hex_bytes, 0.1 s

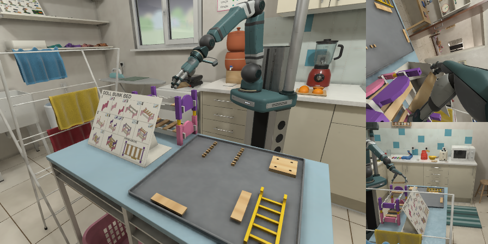R -13 172 907, -42 89 18, -48 -6 -88, 96, tips 15 -18 119, 24 125 113, 4 114 121. Base. Camera 462, -2 37 93, 100 4 0

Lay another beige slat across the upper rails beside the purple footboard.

76D7D886C81B7A67F8000800800800800800800800800800800800800
